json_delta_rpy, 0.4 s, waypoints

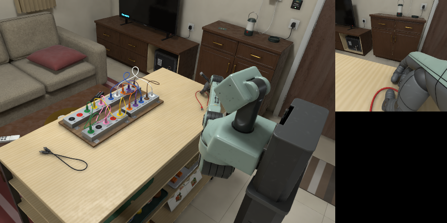R 527 -790 4, 51 -5 -86, -4 -100 3, 10, tips 22 35 128, 23 77 130, 8 52 90, -14 48 80. Base. Camera -118 680 931, 43 -69 -58, -81 -58 9

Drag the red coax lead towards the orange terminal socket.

{"arm": {"position": {"x": 0.0, "y": 0.0, "z": -10.0}, "rotation": {"roll": -0.1, "pitch": 0.0, "yaw": 0.0}, "thumb": {"thumb_x": 0.0, "thumb_y": -0.2, "thumb_z": 0.0}, "index": {"index_x": -0.4, "index_y": 0.0, "index_z": -0.1}, "middle": {"middle_x": 0.0, "middle_y": 0.0, "middle_z": 0.1}, "ring": {"ring_x": 0.0, "ring_y": 0.0, "ring_z": -0.1}}, "base": {"forward": -0.1, "left": 0.0, "turn_left": 0.0}}
